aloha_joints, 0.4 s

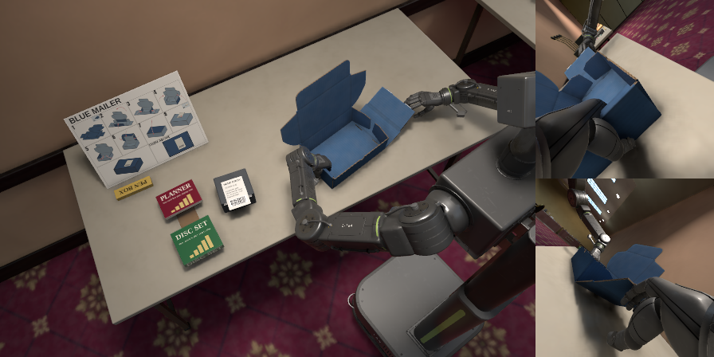R joints 22 49 -43 60 -27 58 65, 502 -284 813, 31 56 -77, 38 67 64, 43, tips 13 11 105, 17 67 106, 4 66 105, -10 68 102, -23 69 92. L joints 43 31 -60 69 84 -62 -70, 511 134 776, 1 6 -100, -1 100 6, 4, tips 13 -32 103, 18 -49 104, 3 -48 105, -10 -48 102, -23 -47 91. Torso joints 771. Base. Camera -73 635 2112, 45 -22 -87, -57 -82 -9
[0.744, 0.544, -1.046, 1.211, 1.472, -1.077, -1.215, 0.04, 0.013, -0.032, 0.103, 0.018, -0.049, 0.104, 0.003, -0.048, 0.105, -0.010, -0.048, 0.102, -0.023, -0.047, 0.091, 0.383, 0.855, -0.743, 1.045, -0.474, 1.015, 1.128, 0.54, 0.013, 0.011, 0.105, 0.017, 0.067, 0.106, 0.004, 0.066, 0.105, -0.010, 0.068, 0.102, -0.023, 0.069, 0.092, 0.771, 0.000, 0.000, 0.000]

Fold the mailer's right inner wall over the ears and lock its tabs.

[0.740, 0.542, -1.043, 1.202, 1.478, -1.076, -1.221, 0.00, 0.018, -0.062, 0.087, 0.017, -0.036, 0.099, 0.004, -0.039, 0.100, -0.010, -0.044, 0.100, -0.023, -0.047, 0.091, 0.466, 0.911, -0.825, 1.208, -0.566, 0.959, 1.268, 0.61, 0.013, 0.008, 0.104, 0.017, 0.070, 0.105, 0.003, 0.072, 0.105, -0.010, 0.071, 0.102, -0.023, 0.071, 0.092, 0.771, 0.000, 0.000, 0.000]
